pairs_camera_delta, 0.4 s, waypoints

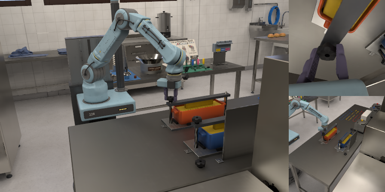R 136 11 1151, 4 94 33, 87 13 -48, 34. Base. Camera 533, -4 -94 -33

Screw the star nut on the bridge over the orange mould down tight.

position x=-12 y=+4 z=-7 rotation rx=+2.2 ry=+51.7 rz=+17.9 grip=-34
